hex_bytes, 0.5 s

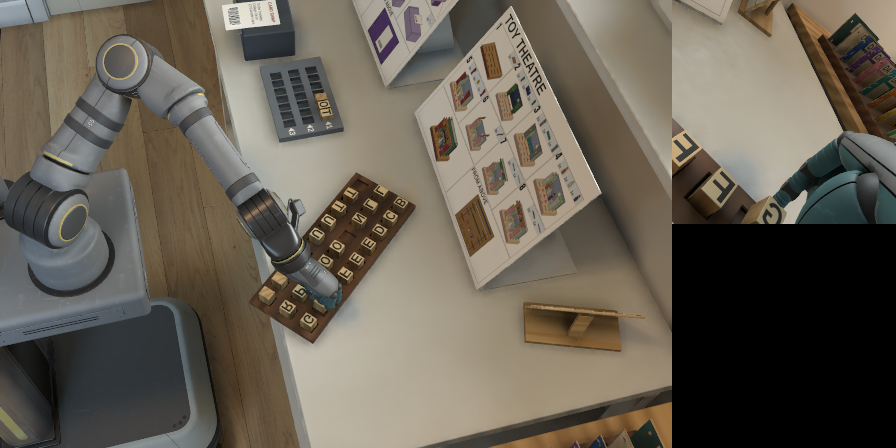R 14 1209 626, 0 100 0, 82 0 -57, 9, tips 13 24 104, 13 54 105, 5 37 56. Base. Camera 1255, 3 84 54, 100 -3 0

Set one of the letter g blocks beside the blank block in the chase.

B8057C77B7707A5606FFF8008008008097F37FB80280E7DA800800800
